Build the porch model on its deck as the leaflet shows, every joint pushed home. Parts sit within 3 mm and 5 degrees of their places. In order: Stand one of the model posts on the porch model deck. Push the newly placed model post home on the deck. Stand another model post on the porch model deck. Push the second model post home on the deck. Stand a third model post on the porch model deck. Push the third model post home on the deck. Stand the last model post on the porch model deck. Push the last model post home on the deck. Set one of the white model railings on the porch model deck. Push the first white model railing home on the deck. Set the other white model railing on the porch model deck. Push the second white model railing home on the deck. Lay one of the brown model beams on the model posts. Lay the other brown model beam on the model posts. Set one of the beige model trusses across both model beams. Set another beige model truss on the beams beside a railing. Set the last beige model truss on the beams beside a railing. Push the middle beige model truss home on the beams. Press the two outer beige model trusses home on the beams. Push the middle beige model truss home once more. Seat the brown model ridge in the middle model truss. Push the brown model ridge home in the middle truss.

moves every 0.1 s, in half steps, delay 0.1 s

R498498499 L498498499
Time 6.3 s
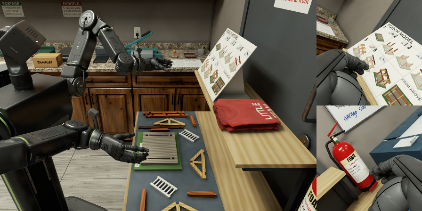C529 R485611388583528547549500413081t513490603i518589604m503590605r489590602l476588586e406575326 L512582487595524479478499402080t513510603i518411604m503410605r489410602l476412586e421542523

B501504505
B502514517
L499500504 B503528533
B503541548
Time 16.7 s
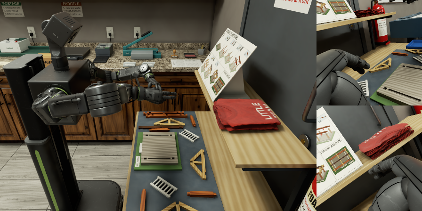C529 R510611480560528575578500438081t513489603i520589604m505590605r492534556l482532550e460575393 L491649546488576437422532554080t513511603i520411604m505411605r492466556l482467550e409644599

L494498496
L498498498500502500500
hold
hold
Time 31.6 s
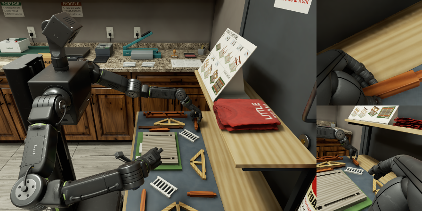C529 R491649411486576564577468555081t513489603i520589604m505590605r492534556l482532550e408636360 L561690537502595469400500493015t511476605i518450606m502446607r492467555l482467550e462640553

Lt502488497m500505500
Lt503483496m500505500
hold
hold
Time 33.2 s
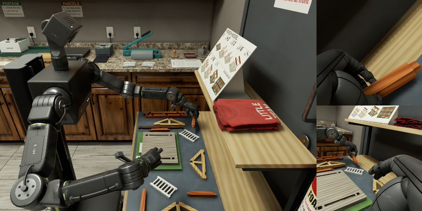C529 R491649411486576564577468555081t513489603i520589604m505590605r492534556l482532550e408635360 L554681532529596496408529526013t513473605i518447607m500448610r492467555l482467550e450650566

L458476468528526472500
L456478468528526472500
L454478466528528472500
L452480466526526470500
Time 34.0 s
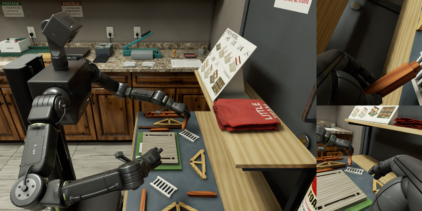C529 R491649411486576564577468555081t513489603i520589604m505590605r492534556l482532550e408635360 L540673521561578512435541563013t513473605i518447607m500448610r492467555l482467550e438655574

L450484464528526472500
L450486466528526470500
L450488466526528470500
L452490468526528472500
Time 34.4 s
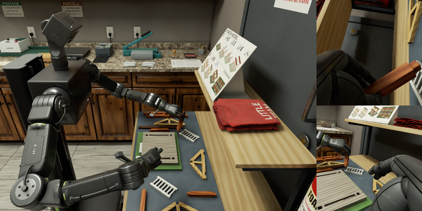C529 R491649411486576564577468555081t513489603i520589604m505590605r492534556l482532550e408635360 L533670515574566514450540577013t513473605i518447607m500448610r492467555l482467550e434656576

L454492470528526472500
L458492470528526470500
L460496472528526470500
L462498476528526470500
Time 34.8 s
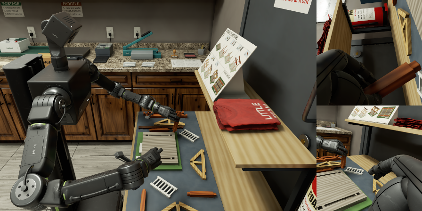C529 R491649411486576564577468555081t513489603i520589604m505590605r492534556l482532550e408635360 L525669509587548510472531591013t513473605i518447607m500448610r492467555l482467550e429657579

L464500478528526472500
L468504480526526472500
L470508482526526472500
L474510484522522476500
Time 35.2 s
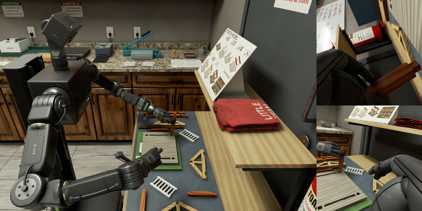C529 R491649411486576564577468555081t513489603i520589604m505590605r492534556l482532550e408635360 L520669505595531502491519598013t513473605i518447607m500448610r492467555l482467550e427656582

L480514488518518482500
L486512494512510488500
L492508498506506494500
hold
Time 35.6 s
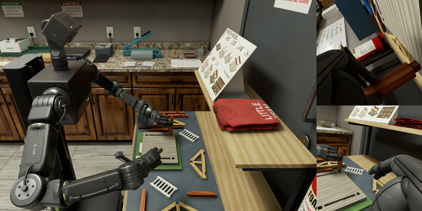C529 R491649411486576564577468555081t513489603i520589604m505590605r492534556l482532550e408635360 L517670503597523497500510599013t513473605i518447607m500448610r492467555l482467550e426656582

hold
hold
L500500502504504498500
L500500502506506496500
L500502504510510494500
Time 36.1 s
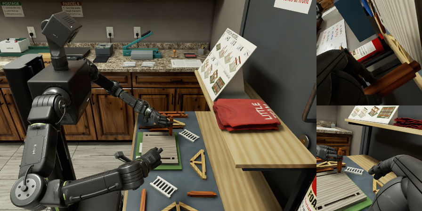C529 R491649411486576564577468555081t513489603i520589604m505590605r492534556l482532550e408635360 L517671503597522496502509600013t513473605i518447607m500448610r492467555l482467550e426655583

L500502504510510494500
L500504504510510494500
L500504502508508496500
L498504502506506498500
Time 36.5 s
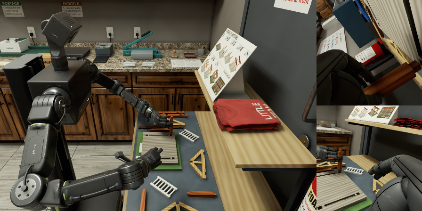C529 R491649411486576564577468555081t513489603i520589604m505590605r492534556l482532550e408635360 L518671503598519492508503600013t513473605i518447607m500447610r492467555l482467550e428652585

L498500502
hold
hold
hold
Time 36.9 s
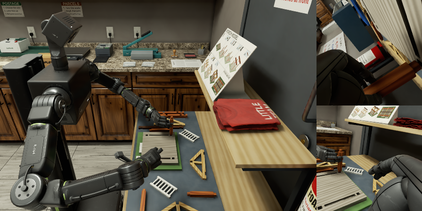C529 R491649411486576564577468555081t513489603i520589604m505590605r492534556l482532550e408635360 L518672503598519490510501599013t513473605i518447607m500447610r492467555l482467550e429651585

hold
L498502502
hold
L498506502
L498510500
L498514500
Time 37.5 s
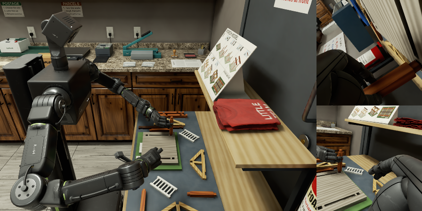C529 R491649411486576564577468555081t513489603i520589604m505590605r492534556l482532550e408635360 L518672503598519490510501600013t513473605i518447607m500447610r492467555l482467550e428652585

L498514500
L498516502
L500518502
hold
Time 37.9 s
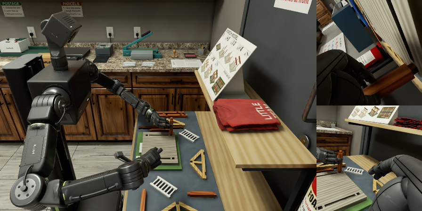C529 R491649411486576564577468555081t513489603i520589604m505590605r492534556l482532550e408635360 L517674503598519490510501599013t510472604i518447607m500447610r492467555l482467550e428653584

hold
hold
hold
L498504502t502499500i500507498m501506498
Lt501500500i500503499m500502499
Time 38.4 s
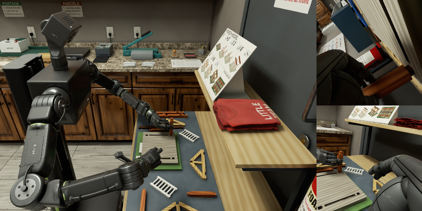C529 R491649411486576564577468555081t513489603i520589604m505590605r492534556l482532550e408636360 L518675503598518490510501599013t508472604i518447607m500447610r492467555l482467550e427654584

Lt500500499i500499500m500499500
L498496502t500499499i500498500m500497500
L498474502t500500499i499497500m499497500
L498450500t500501500i499497500m499497500
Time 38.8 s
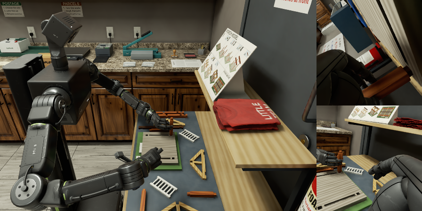C529 R491649411486576564577468555081t513489603i520589604m505590605r492534556l482532550e408635360 L518676503598519490510501600016t508475604i518446606m500445610r492467555l482467550e427653584

L498428500t501505500i500495499m500494498
L498418502t503510500i501492499m502491497
L500420508t504510500i502493499m503492497
L504430516t503505501i502496500m504496498
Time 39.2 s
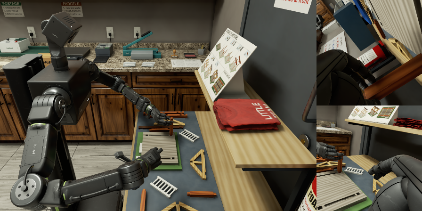C529 R491649411486576564577468555081t513489603i520589604m505590605r492534556l482532550e408635360 L517664503598519490510501600030t510481604i518439606m500438607r492467555l482467550e432645589

L508454526m503500499
L510476532t501499500m503501499
L506494526i500501500
hold
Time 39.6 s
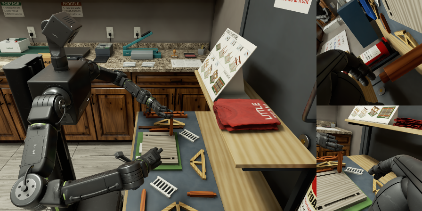C529 R491649411486576564577468555081t513489603i520589604m505590605r492534556l482532550e408635360 L519657506598519490510501600035t512484605i520437606m504437606r492467555l482467550e433639592

hold
hold
hold
L500506502
L500512504
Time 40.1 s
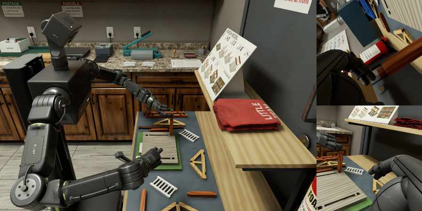C529 R491649411486576564577468555081t513489603i520589604m505590605r492534556l482532550e408635360 L519657508598519490510501600034t512484604i520437606m505437605r492467555l482467550e432639593

L498516504
L498516504
L498516502500500498500
L498516502i501500500
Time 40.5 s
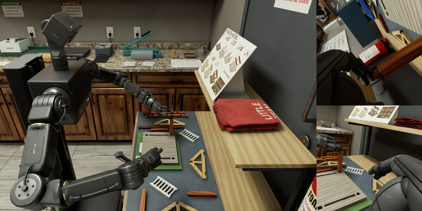C529 R491649411486576564577468555081t513489603i520589604m505590605r492534556l482532550e408635360 L519659508598519490510501599034t512484604i519438606m505437605r492467555l482467550e431641592

hold
L498508502i503500500
L500504502
Li504500500
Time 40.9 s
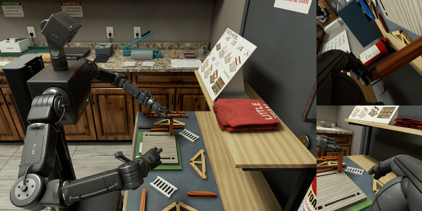C529 R491649411486576564577468555081t513489603i520589604m505590605r492534556l482532550e408636360 L519660508598518490510502599034t512484604i517438605m505437605r492467555l482467550e431642591

hold
L498506502
Li504500500
hold
L498508502
L498514504i505499500
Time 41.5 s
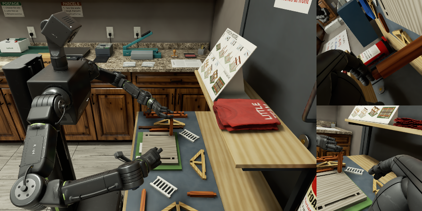C529 R491649411486576564577468555081t513489603i520589604m505590605r492534556l482532550e408636360 L519660508598518490510502599033t512484604i519438605m505437605r492467555l482467550e431642591

L498516504
L498516504
L498512502i505500500
L500504502
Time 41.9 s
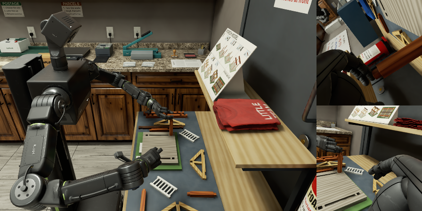C529 R491649411486576564577468555081t513489603i520589604m505590605r492534556l482532550e408636360 L519660508598517490510502599034t512484604i519437605m505437605r492467555l482467550e430643591

L500500502
hold
hold
hold
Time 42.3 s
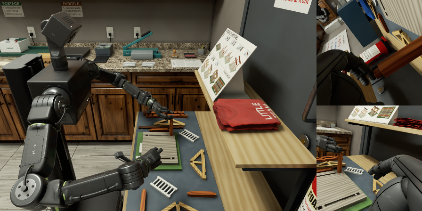C529 R491649411486576564577468555081t513489603i520589604m505590605r492534556l482532550e408636360 L519660508598518490510502599033t512484604i521438605m505437605r492467555l482467550e431642592

R500500502496496494500t500503501i500495501m500497500 L498496504502500502500
R504502502490492488500t500508501i500489501m500492500 L496488504500500506500i502499500
R512506502484486482500t500512501i500486501m500488500 L496482504494498514500
R520510502478482476500t500511500i500488500m500488500 L494478506488496522500
R528518500474480472500t500511500i500489500m500488500 L492480510482494530500i498500500
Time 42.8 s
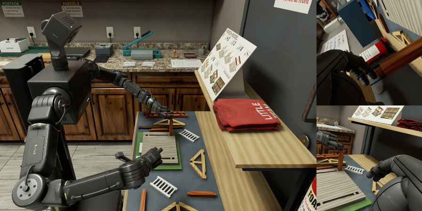C529 R492650411487579559573467560071t513497605i520578606m505582605r492534556l482532550e410636361 L519659509597521490510503599034t512484604i523437605m505437605r492467555l482467550e432639593

R536526500472478470500t500512500i500489500m500488500 L490484512478492536500i497500500
R546532500472478470500t500513500i500496500m500488500e552504516 L488486516476492540500
R554538500472478470500t500505500i500495500m500495500e556500516 L486486520476492542500
R560542498472478470500t500504500i500497500m500495500e558494516 L484486524476492542500
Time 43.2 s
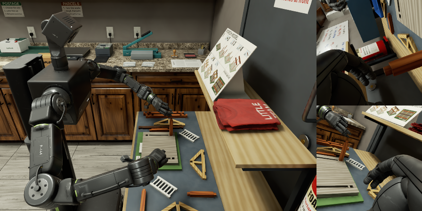C529 R500655411496590544557466575041t513513605i520566606m505566605r492534556l482532550e419637364 L517656511591541490503518598034t512484604i520437605m505437605r492467555l482467550e433631596

R564546496472478468500t500499500i500499500m500499500e560502524 L482486528476492540500
R568550496472478468500t500510499i500495499m500494499r500500499l501501499e562508532 L478486532476492540500
R570554496472480470500t500501500i500499500m500499500l501500500e562506534 L476486534476492540500
R572556496472480470500t500508499i500495499m500496499l500500499e562502534 L474484536476492542500
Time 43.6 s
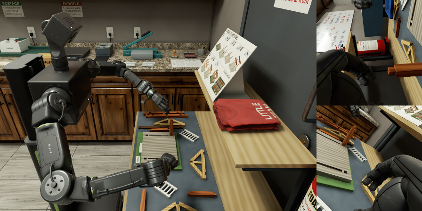C529 R510663409506595531542470585036t513515605i520563605m505563605r492534556l482533550e427638367 L515655515580558488493530595034t512484604i520437605m505437605r492467555l482467550e432624600

R572556496472480470500t500498500i500501500m500502500l500500501e560502538 L474484538476494542500
R568556496472478468500l500501500 L472484540476494542500
R564554496472478468500r500500501l500500501 L470486542476492540500
R556552496472480470500 L472486542478490540500
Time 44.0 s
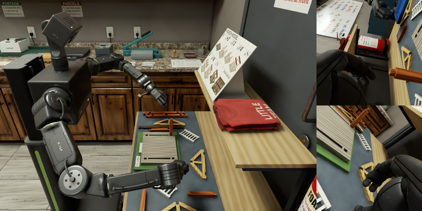C529 R524674408522596515524479595032t513517604i520562605m505562605r492534555l482533550e439639375 L509653522563575480480541589034t512484604i520437605m505437605r492467555l482467550e428609605

R550548496474482472500 L472486540478492538500
R544546498474482472500 L472486538478492538500
R542546498474480472500l500500499 L470486538476494540500
R534542498478484476500 L470486538476494540500
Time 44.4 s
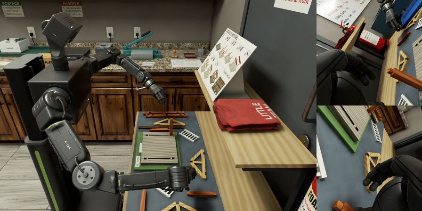C529 R534682407537593505510491599034t513516604i520562605m505563605r492534556l482533551e445640382 L504651529546585473465545582034t512484604i520437605m505437605r492467555l482467550e421606607

R524534498484488484500 L470488540474494542500
R512522498490494490500 L472488538474492542500
L472490540474492542500
L474492538476492540500
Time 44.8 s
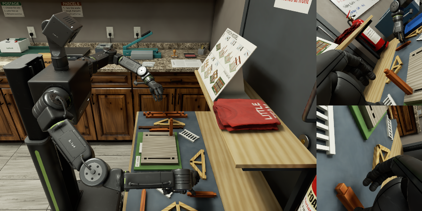C529 R539688407545589499502500600034t513516604i520562605m505563605r492534556l482533550e447641385 L499649535526588461450547573034t512484604i520437605m505437605r492467555l482467550e415607609

L476494536476492540500
L478496532476492542500
R498500500 L480500530476492542500
L482502528476492540500
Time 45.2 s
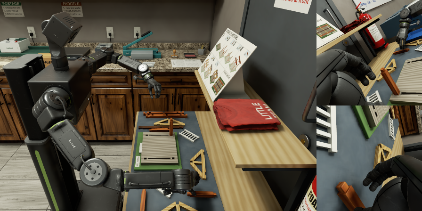C529 R539688407546589499502500600034t513516604i520562605m505563605r492534556l482533550e447641384 L494648541506586449436543564034t512484604i520437605m505437605r492467555l482467550e412606610

L484504528478492540500
L486506522480494534500
L488510518486496526500
L490508510492498516500
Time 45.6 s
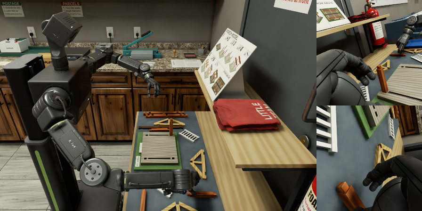C529 R539688407546589499502500600034t513516604i520562605m505563605r492534556l482533550e447641385 L492649545492579439425536556034t512484604i520437605m505437605r492467555l482467550e411607610

hold
hold
hold
hold
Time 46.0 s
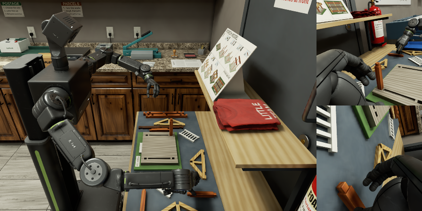C529 R539688407546589499502500600034t513516604i520562605m505563605r492534556l482533550e447641385 L490650546487576436423532554034t512484604i520437605m505437605r492467555l482467550e411607610

hold
hold
L500500496
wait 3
R498506498
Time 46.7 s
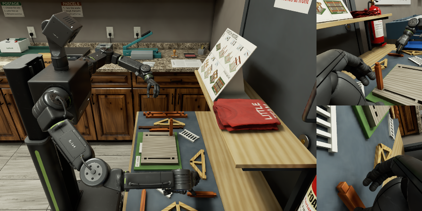C529 R539688407546589499502500600034t513516604i520562605m505563605r492534556l482533550e447641385 L491650546487576436423532554034t512484604i520437605m505437605r492467555l482467550e412607610

R498514498
R500526498
R500532498
R500530498
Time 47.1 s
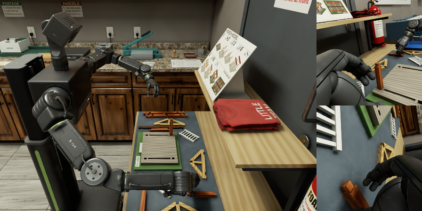C529 R539692406546589499502500600034t513516604i520562605m505563605r492534556l482533550e448642386 L491650546487576436423532554034t512484604i520437605m505437605r492467555l482467550e412607610

R498522498
R498512498
hold
hold
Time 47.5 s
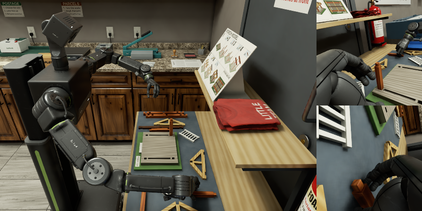C529 R539695406546589499502500600034t513516604i520562605m505563605r492534556l482533550e448643387 L491650546487576436423532554034t512484604i520437605m505437605r492467555l482467550e412607610

hold
Rt501506500i498501500m498494500
Rt501512500i498494500m498491500
Ri499493501m499491500
Rm500494500
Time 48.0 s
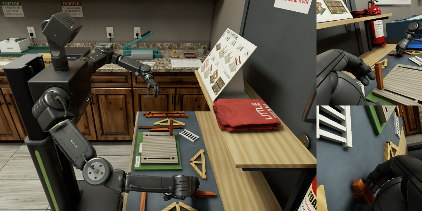C529 R539695406546589499502500600019t514525604i518559605m503555605r492534556l482533550e448643387 L491650546487576436423532554034t512484604i520437605m505437605r492467555l482467550e412607610

R498500500i500496500
Rt500504500m500495500
Rt500506500m500494500
Rt500508499i500498500m500492499
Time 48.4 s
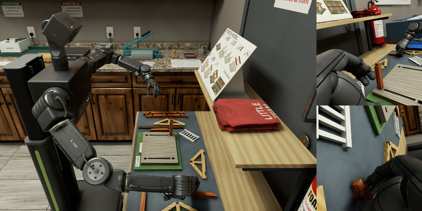C529 R539695406546589499502500600015t514527605i518556606m503554606r492534556l482533550e448643388 L491650546487576436423532554034t512484604i520437605m505437605r492467555l482467550e412607610

Rt499509498i499497500m500492497
Rt499510497i499496500m500491495
Rt499511496i499495500m500493496
hold
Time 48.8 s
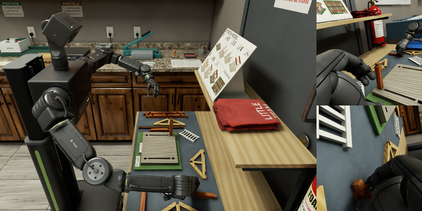C529 R539695406546589499502500600014t513527605i517554606m503552606r492534556l482533550e448643387 L491650546487576436423532554034t512484604i520437605m505437605r492467555l482467550e412607610

Rt498502499m501500500
Rt498503499m502500499
R500498500t498505498m502499498
R498492498t499507497m502497497
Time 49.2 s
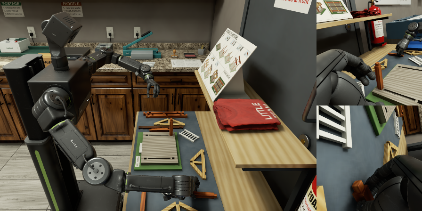C529 R539695406546589499502500600015t512526605i517554607m504554605r492534556l482533550e448643387 L491650546487576436423532554034t512484604i520437605m505437605r492467555l482467550e412607610

R498480498t500509496m501496497
R498466500t501511496m499494498
R498462500 L496498500
R498464500502500500500
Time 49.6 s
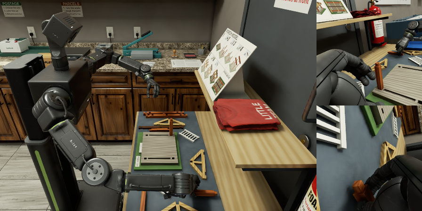C529 R539692406546589499502500600014t511527604i517554607m504554605r492534556l482533550e448643386 L491650546487576436423532554034t512484604i520437605m505437605r492467555l482467550e412607610

R498474500
hold
hold
hold
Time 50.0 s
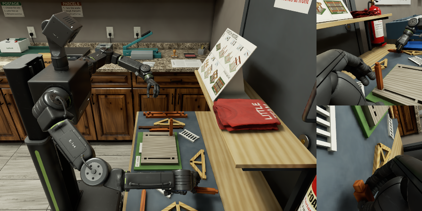C529 R539688406546589499502500600014t511527604i517554607m504554605r492534556l482533550e448641385 L491650546487576436423532554034t512484604i520437605m505437605r492467555l482467550e411607610

hold
R498494500504504504500
R498490502510510508500
R498484504518516516500
R496480508524522520500
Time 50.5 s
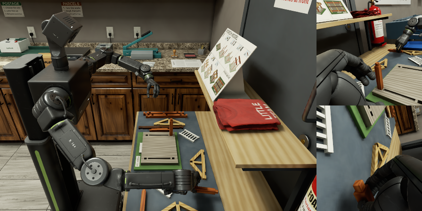C529 R539687407542591502507495600014t511527604i517554607m504554605r492534556l482533550e448641385 L491650546487576436423532554034t512484604i520437605m505437605r492467555l482467550e411607610

R494476512528526524500
R492472518530528524500
R490472522530526524500
R488472526530526524500
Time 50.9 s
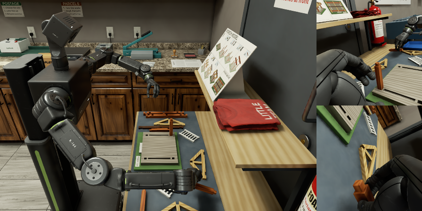C529 R538683410529595512524481595014t511527604i517554607m504554605r492534556l482533550e448641385 L491650546487576436423532554034t512484604i520437605m505437605r492467555l482467550e411607610

R488472528530526524500
R486472532530528524500e488504490
R484472536530528524500
R482472538530528524500
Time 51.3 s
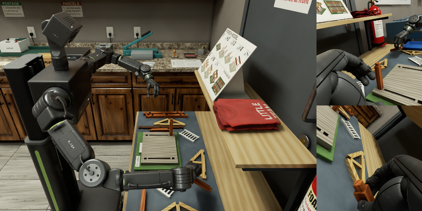C529 R535678416518595525543470585014t511527604i517554607m504554605r492534556l482533550e446642383 L491650546487576436423532554034t512484604i520437605m505437605r492467555l482467550e411607610

R482472542532526524500
R480472542532526524500
R480474544530526524500
R480474546530526524500
